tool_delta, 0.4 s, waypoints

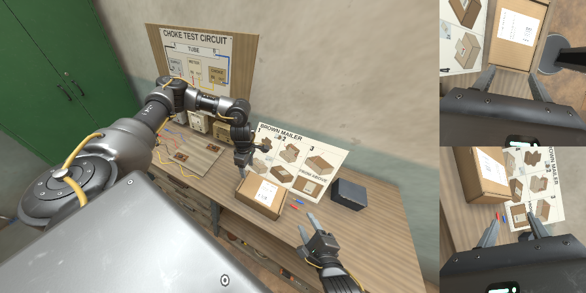R 322 592 173, 9 39 92, 23 -91 36, 60. L 126 558 390, 22 97 -14, -53 0 -85, 70. Base. Camera 751, 0 72 69, 100 0 0

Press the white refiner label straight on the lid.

R500500500500500500500 L485496486500500500500 B500500500
